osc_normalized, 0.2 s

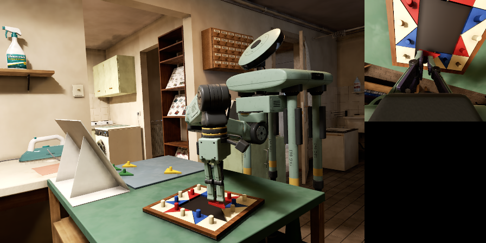R 769 317 66, -1 0 -100, -93 -38 1, 9. Base. Camera 1194 773 294, -58 -81 -6, -81 58 -5

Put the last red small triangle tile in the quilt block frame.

[0.018, 0.041, -0.012, 0.001, 0.001, 0.049, 1.00, 0.000, 0.000, 0.000]
